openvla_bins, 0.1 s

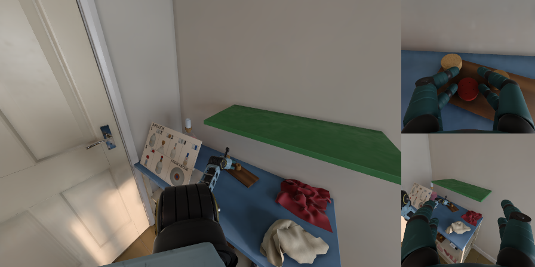R 335 147 -70, 12 -37 92, 98 -9 -16, 112, tips 19 -66 131, 19 66 131, -19 66 131, -19 -66 131. L 185 188 876, 47 17 87, 83 27 -50, 30, tips 19 23 131, 19 -23 131, -19 -28 132, -19 28 132. Base. Head 79 28. Camera 622, 0 -88 -47

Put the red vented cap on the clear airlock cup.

128 128 128 128 128 128 255 128 128 128 128 128 128 128 128 128 128 128 128 126 122 118 126 132 130 70 128 128 128 128 128 128 128 129 127 128 127 127 128 128 128 128 128
